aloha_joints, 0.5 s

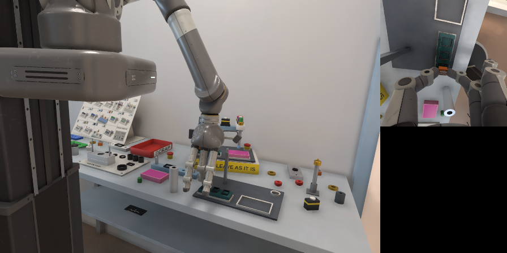R joints -87 62 -36 128 80 35 71, 298 264 64, 0 -7 -100, -24 -97 7, 16, tips 0 -23 174, 30 102 174, 0 17 176, -30 94 176. Torso joints 915. Base. Camera 319 -452 385, -11 97 -21, 99 12 4
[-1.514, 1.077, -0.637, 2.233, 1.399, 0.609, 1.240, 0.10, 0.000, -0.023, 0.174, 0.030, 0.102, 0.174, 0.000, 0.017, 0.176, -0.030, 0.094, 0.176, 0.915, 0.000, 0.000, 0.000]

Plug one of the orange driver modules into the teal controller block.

[-1.508, 1.101, -0.623, 2.222, 1.438, 0.600, 1.232, 0.01, 0.000, -0.006, 0.168, 0.030, 0.109, 0.170, 0.000, -0.008, 0.165, -0.030, 0.094, 0.176, 0.915, 0.000, 0.000, 0.000]
